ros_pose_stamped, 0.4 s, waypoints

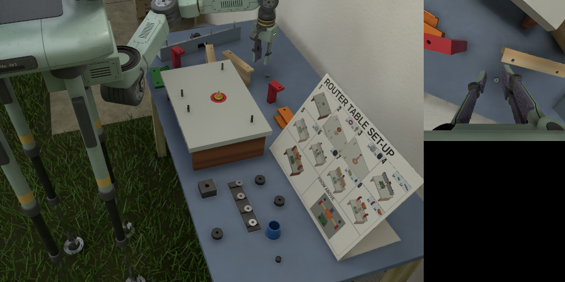R 771 177 130, -1 -1 -100, -53 85 0, 30. Base. Camera 187 -1051 1030, 21 67 -71, 96 -29 1
pose: {position: {x: 0.7713, y: 0.1773, z: 0.1303}, orientation: {x: 0.274, y: -0.962, z: 0.001, w: 0.007}}
gripper: {position: 0.0303}
base: {forward: 0.0000, left: 0.0000, turn_left: 0.000}

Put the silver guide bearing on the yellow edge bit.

pose: {position: {x: 0.8267, y: 0.2194, z: 0.0532}, orientation: {x: 0.322, y: -0.947, z: -0.001, w: 0.000}}
base: {forward: -0.0001, left: 0.0000, turn_left: 0.000}
